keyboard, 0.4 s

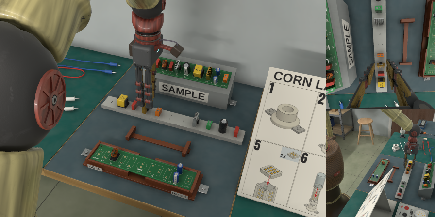R -28 591 787, 0 100 0, -35 0 -94, 38. Camera 1520, 1 63 78, 100 -2 0

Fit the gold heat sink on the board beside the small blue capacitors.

> d1 f14 s1
